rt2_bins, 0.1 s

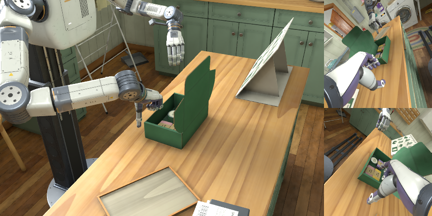R 482 -123 943, 0 9 -100, 7 99 9, 72, tips 15 -12 123, 15 106 124, 6 44 75, -10 40 66, -21 38 62. L 384 286 954, 10 -20 -98, -43 87 -22, 48, tips 15 -15 124, 21 -78 125, 4 -78 125, -12 -79 121, -27 -81 109. Base. Camera 996 -985 1624, -39 74 -55, 89 45 -3

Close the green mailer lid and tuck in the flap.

0 128 128 128 128 128 128 65 128 128 128 128 128 128 128 128 128 128 128 128 128 128 128 128 128 128 128 128 128 116 128 132 128 127 122 129 128 135 126 128 133 127 128 129 128 128 128 128
